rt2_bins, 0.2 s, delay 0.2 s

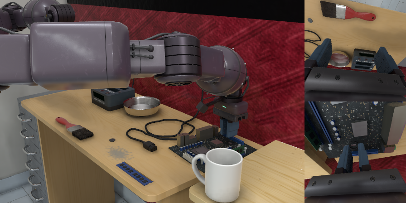R 873 -312 46, -1 -1 -100, 10 100 -2, 16. L 565 149 218, 0 0 -100, 0 100 0, 94. Camera 104 -913 488, 58 74 -34, 78 -62 -2

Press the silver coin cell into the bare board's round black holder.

0 119 136 140 129 127 125 157 128 128 128 128 128 128 0
